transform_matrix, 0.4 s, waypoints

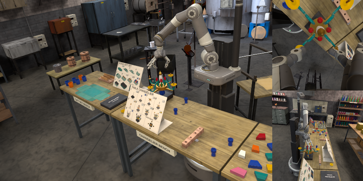R 283 -389 1181, 4 -1 -100, 82 -57 4, 66, tips 0 -46 172, 30 119 162, 0 43 175, -30 125 157. Base. Camera 1399 1207 1958, -40 -79 -46, -85 51 -14
matrix: 0.571 0.820 0.037 0.283 0.821 -0.571 -0.012 -0.389 0.011 0.037 -0.999 1.181; gripper: 0.066; thumb: 0.000 -0.046 0.172; index: 0.030 0.119 0.162; middle: 0.000 0.043 0.175; ring: -0.030 0.125 0.157
base: 0.000 0.000 0.000

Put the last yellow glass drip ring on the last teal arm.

matrix: 0.572 0.820 0.021 0.283 0.821 -0.572 -0.011 -0.389 0.003 0.023 -1.000 1.181; thumb: 0.000 -0.046 0.173; index: 0.030 0.124 0.157; middle: 0.000 0.044 0.175
base: 0.044 0.000 0.000
